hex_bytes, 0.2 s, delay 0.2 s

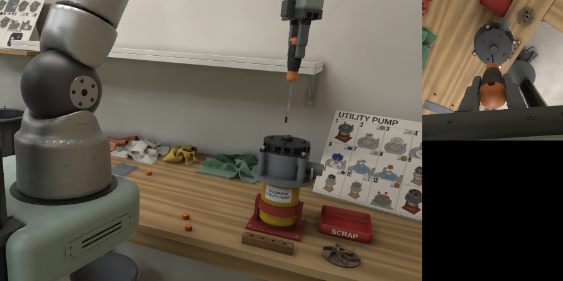R 201 -2 872, -1 100 0, 23 0 -97, 31. Base. Camera 448, 2 25 97, 100 -7 0

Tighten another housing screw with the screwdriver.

7DB8977E77FD7F42EECDC800800800
